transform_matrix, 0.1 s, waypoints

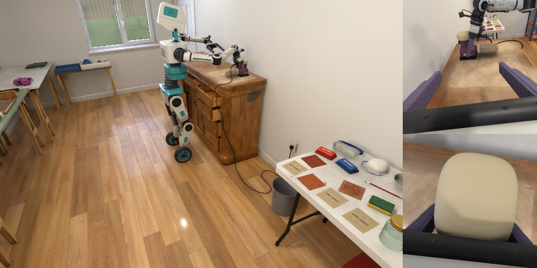R 672 -239 977, 37 1 -93, 2 -100 0, 98. L 594 151 1124, 16 -94 -31, -99 -17 -1, 128. Base. Camera -570 -2288 1669, 30 80 -52, 93 -37 -4
right matrix: 0.929 0.015 0.369 0.672 0.012 -1.000 0.010 -0.239 0.369 -0.005 -0.929 0.977; gripper: 0.098
left matrix: 0.044 -0.986 0.164 0.594 -0.305 -0.169 -0.937 0.151 0.951 -0.009 -0.308 1.124; gripper: 0.128
base: 0.000 0.000 0.000

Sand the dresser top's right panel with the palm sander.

right matrix: 0.940 0.027 0.341 0.653 0.026 -1.000 0.008 -0.244 0.341 0.001 -0.940 0.951; gripper: 0.088
left matrix: 0.042 -0.985 0.165 0.596 -0.304 -0.170 -0.937 0.150 0.952 -0.010 -0.307 1.122
base: 0.000 0.000 0.001
